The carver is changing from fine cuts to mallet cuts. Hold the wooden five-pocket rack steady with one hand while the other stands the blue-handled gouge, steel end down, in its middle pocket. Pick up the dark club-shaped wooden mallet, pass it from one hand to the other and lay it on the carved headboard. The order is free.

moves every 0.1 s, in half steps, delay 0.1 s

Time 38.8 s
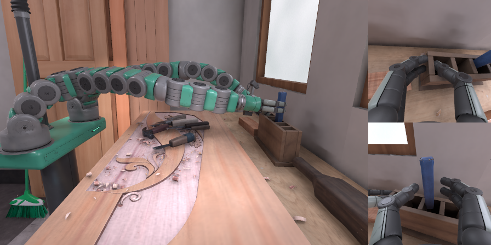C515 R588534447597513519520495402042t500470646i512529646m488529647e460512449 L592551478575560472482477404010t500514645i512489647m488486647e480503517

R469490486t500505500i500494500m500495500 Lt500502500i500498500m500498500
R469490486499502502500t500505500i500494500m500495500 Lt500503500i500497500m500497500
R469494482t500505500i500495500m500495500e471458463 L497498501t500507500i500492500m500494500
R472498455500506504500t500505500i500495500m500495500e474450436 L489486504t500508500
R475502419499512508500t500505500i500494500m500495500e481454421 L477470507t500508500
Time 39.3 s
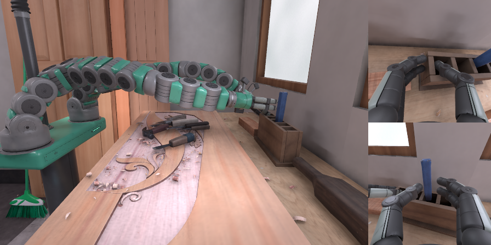C515 R579532443597514518519495402026t500478645i512522647m488521647e452505444 L592550478575560472482477404018t500519646i512485647m488483647e480503517

R483506402497514507500t500505500m500495500e487460422 L463452514500502500500t500503500
R488508405496514509500t500505500i500494500m500495500e496466432 L458448516t500499500
R492504435t500505500i500494500m500495500e499474453 L469464510502502501500t500497500
Rt500505500i500494500m500495500e502482477
Rt500505500i500494500m500495500e503488488 L500498500
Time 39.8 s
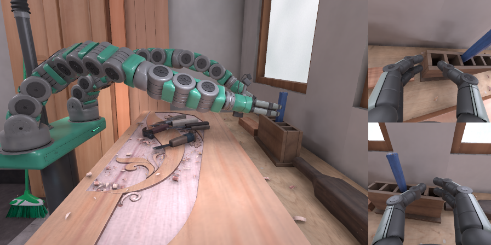C515 R575533421598520507509494401012t500486645i512514647m488514647e449496427 L584540481575560471481478404027t500524646i512479647m488479647e472486520

R502498501t500505500i500494500m500495500e504488491
R501500498500502500500t500505500i500494500m500495500e504488491 L500500500
Rt500505500i500495500m500494500e503490493
Rt500502499i500498499m500498499
Rt500505498i500495498m500496498e504490491
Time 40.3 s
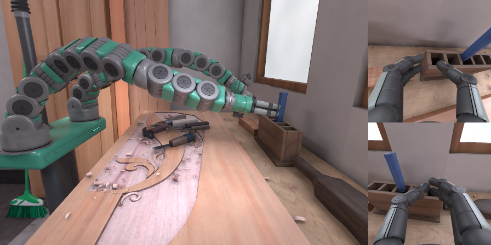C515 R575533421598520506508494401000t500493646i512506647m488507647e449493425 L583540481575560471481478404026t500522645i512479647m488479647e472486520

Rt500508496i500493497m500494497
Rt500509496i500492497m500493497e504488491
Rt500506498i500495498m500495499 L500500500
Rt500501500i500498499m500499500e506488492
hold
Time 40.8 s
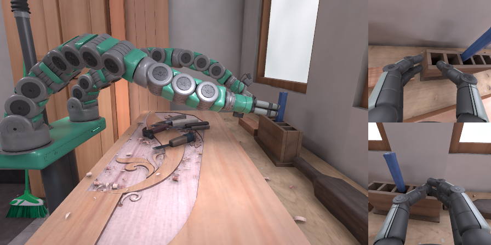C515 R575533421598520506508493401000t500496644i512503646m488504646e450491423 L583540481575560471481478404026t500522645i512479647m488479647e472486520

R500500500
Ri500498499e507486494
hold
Re506486496
R499502502 L500500500
